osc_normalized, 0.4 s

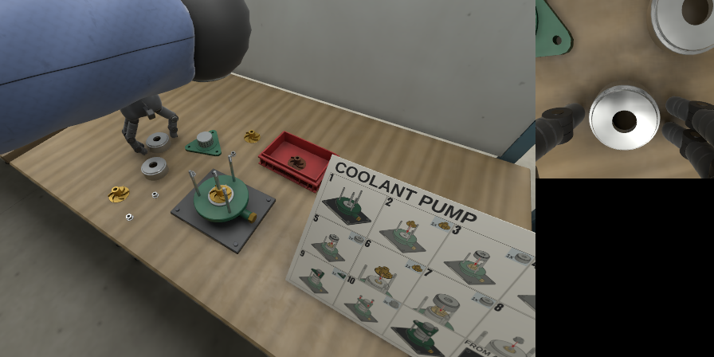R 533 -777 27, 1 0 -100, 7 100 0, 85, tips 0 -54 176, 15 53 178, -15 53 179. Base. Camera -190 -650 590, 50 -40 -77, -65 -76 -2

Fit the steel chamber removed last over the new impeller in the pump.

[0.000, 0.000, 0.000, 0.000, 0.000, 0.000, 0.07, 0.000, 0.048, -0.019, 0.000, -0.048, -0.013, 0.000, -0.044, -0.009, 0.000, 0.000, 0.000]
